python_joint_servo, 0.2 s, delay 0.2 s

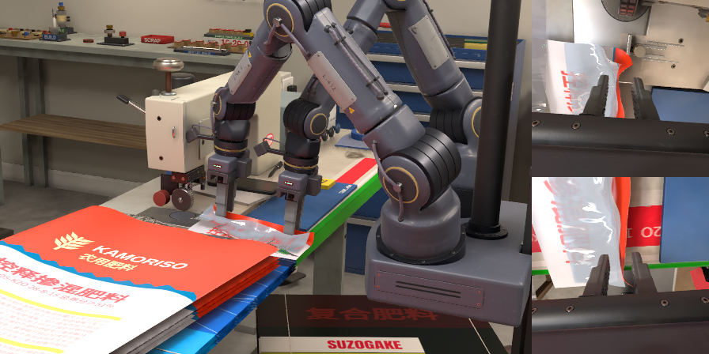R joints -54 48 -10 110 -18 35 61, 338 69 31, 9 0 -100, 2 -100 1, 26. L joints -18 44 1 97 -30 45 42, 490 69 46, 9 -1 -100, 2 -100 1, 28. Torso joints 429. Base. Camera -225 1556 586, 37 -89 -28, -92 -39 2
right.servo_j([-0.946, 0.843, -0.175, 1.918, -0.321, 0.606, 1.059])
right.gripper.move(0.026)
left.servo_j([-0.314, 0.766, 0.023, 1.692, -0.532, 0.782, 0.738])
left.gripper.move(0.028)
torso.move(0.429)
base.move(0.000, 0.000, 0.000)

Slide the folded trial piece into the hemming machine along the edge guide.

right.servo_j([-0.971, 0.819, -0.184, 1.910, -0.322, 0.646, 1.071])
right.gripper.move(0.061)
left.servo_j([-0.313, 0.743, 0.031, 1.687, -0.523, 0.802, 0.726])
left.gripper.move(0.061)
